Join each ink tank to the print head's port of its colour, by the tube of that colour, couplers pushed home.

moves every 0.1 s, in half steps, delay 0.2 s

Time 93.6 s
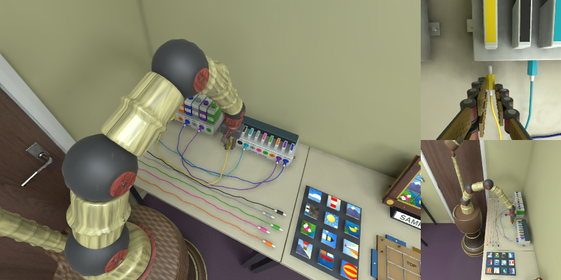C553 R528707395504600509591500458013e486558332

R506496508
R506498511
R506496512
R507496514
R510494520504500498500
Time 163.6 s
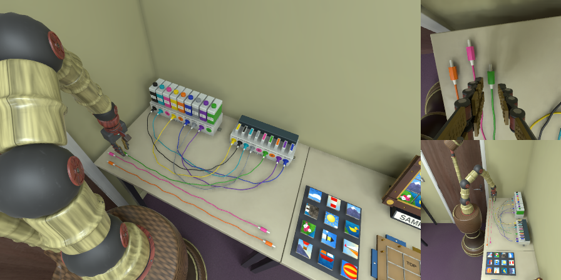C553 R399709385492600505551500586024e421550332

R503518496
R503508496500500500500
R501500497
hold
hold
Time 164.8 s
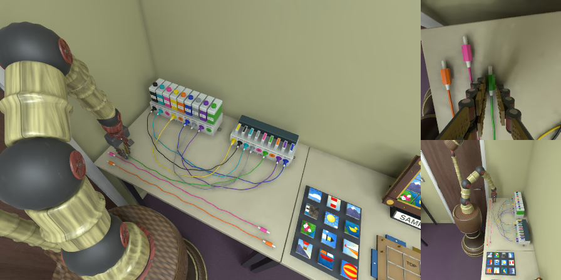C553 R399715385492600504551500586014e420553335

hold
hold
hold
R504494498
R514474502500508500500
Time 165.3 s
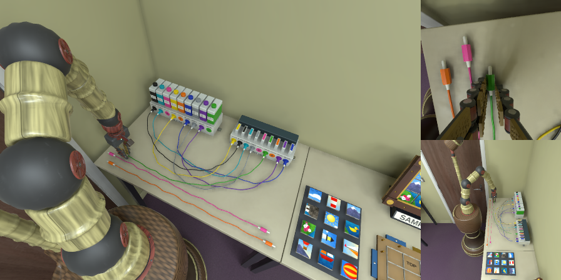C553 R399715385492600504551500586013e420553335

R530452505500516500500
R549440508500526500500
R565442512500534500500
R578454516500538500500
R588472517499540498500
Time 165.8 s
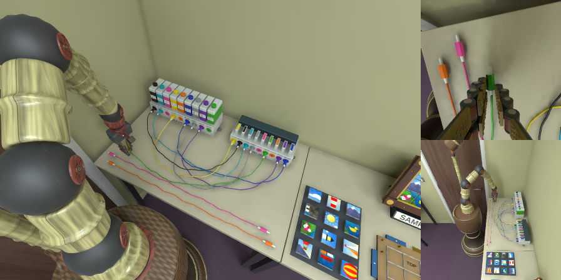C553 R407706387492599506563500578013e427546329

R593486519499540498500
R592494517501540497500
R592498517501538497500
R594498516501538497500
R594496516499540498500
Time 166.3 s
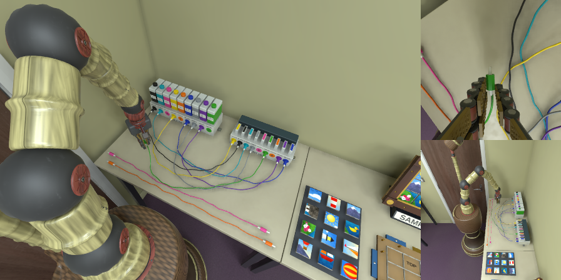C553 R430701393494599508586501550013e439544329

R593496519499540498500
R593496519501540497500
R592498517501540497500
R592496517501540497500
R594496516499538498500
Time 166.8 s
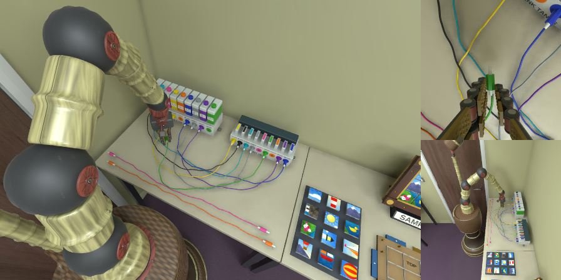C553 R455701398498600509599501516013e450546332

R595496518499538498500
R593496519501540497500
R592498520501540497500
R588502522502538499500
R576514521502534499500
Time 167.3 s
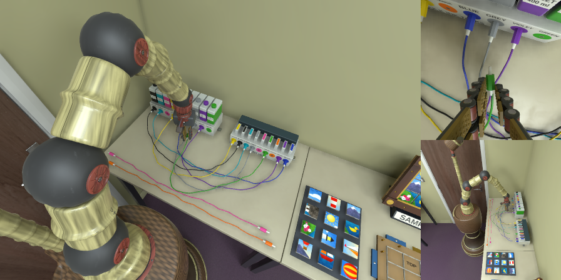C553 R480700404501600509598500480013e462550335

R558524521501530497500
R537526519501518497500
R519522515
R508512507
hold
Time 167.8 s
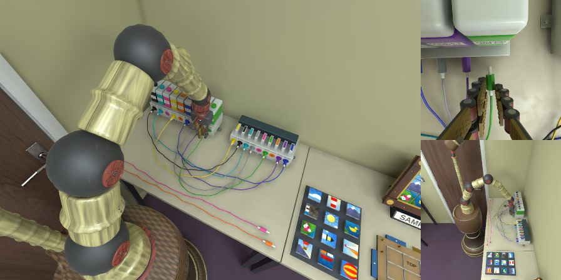C553 R496707411504600508590500456013e469557341

hold
hold
R502496499
R503496501498500501500
R505496506
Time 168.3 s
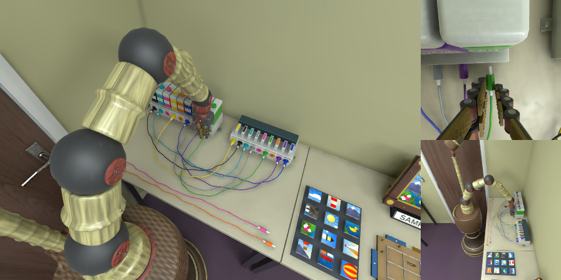C553 R496707411504600509590500456013e469558341

R507496510
R506496512
R506496512
R510494520504500498500
R515492528507500496500
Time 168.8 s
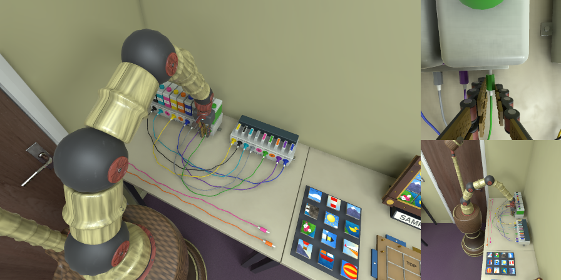C553 R498707413504600508590500456013e470559343

R519490537509500495500
R521486541512500496500
R523486544
hold
R514488527509500495500
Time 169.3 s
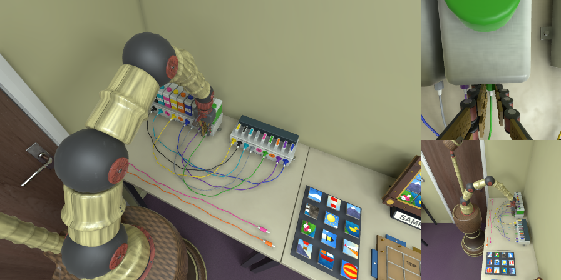C553 R498707415504600507590500456013e471562345

R507492510507500496500
R503494501505500497500
R499496494502502499500
R499496494
R499496494
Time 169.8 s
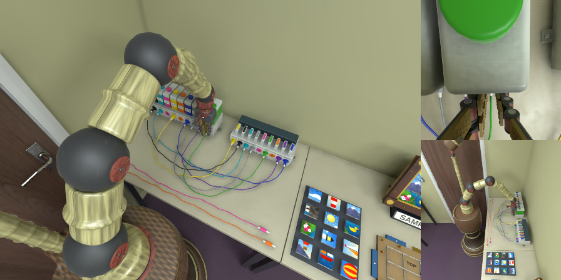C553 R499707416504600508590500456013e471560344

hold
hold
R499496494502500499511
hold
hold
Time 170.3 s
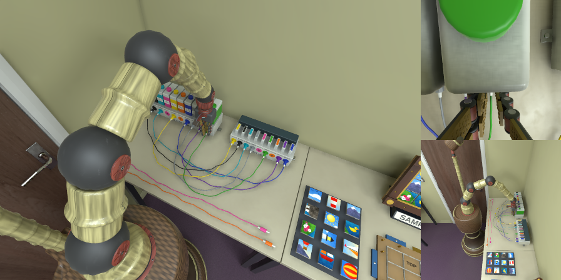C553 R499707416504600508590500456013e470560343

R499496494500502500500
hold
R501496497
R496486493
R487466484500498500500
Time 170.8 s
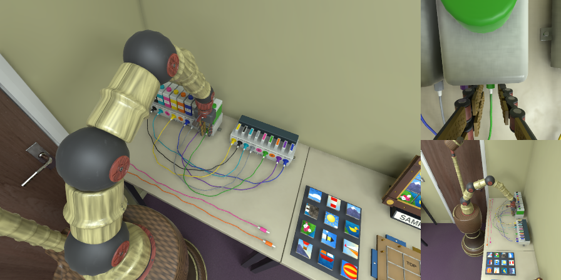C553 R499707415504600508590500456024e470560343

R467450476500490500500
R446450470500476500500
R427462468500468500500
R415476472498464501500
R408490475499464503500
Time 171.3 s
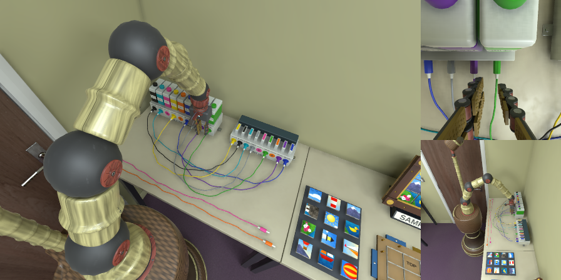C553 R488697409503600509595500470024e463550336

R407498476499464503500
R406500475499462503500
R406496475500462500500
R406498475500462500500
R406498475501464502500
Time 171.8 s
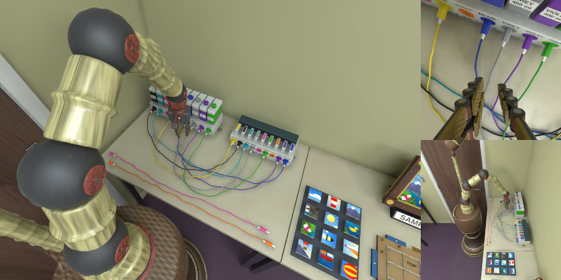C553 R465696404500600509600500500024e451545331

R406498475499464503500
R407498476499462503500
R407500476499462503500
R407498476499464503500
R406498475499464503500
